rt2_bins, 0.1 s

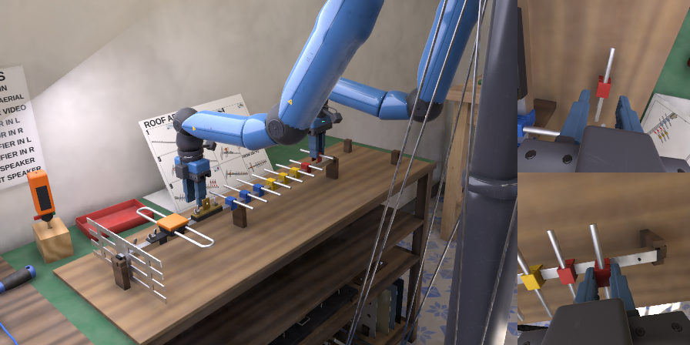R 468 -143 126, 0 0 -100, -1 -100 0, 19. L 572 268 87, 0 0 -100, 100 1 0, 36. Base. Camera -415 1012 666, 65 -66 -38, -72 -69 -4

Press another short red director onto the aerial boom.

0 128 128 126 128 128 128 254 128 128 128 128 128 128 157 128 128 128
